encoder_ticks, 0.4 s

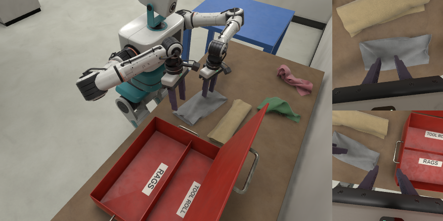R joints 135 59 -101 119 117 -98 55, 369 -246 196, 15 1 -99, 9 -100 0, 60. L joints 107 12 -92 96 106 -90 -107, 397 -11 86, 1 -1 -100, -19 -98 1, 44. Torso joints 286. Base. Camera 704 -803 904, -38 53 -76, 81 59 1
3590,2718,894,3401,3374,934,2674,60,3263,2186,1004,3143,3257,1028,829,44,286,0,0,2048

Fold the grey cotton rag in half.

3598,2727,904,3405,3374,928,2660,60,3260,2173,1012,3145,3254,1025,795,44,286,0,0,2048
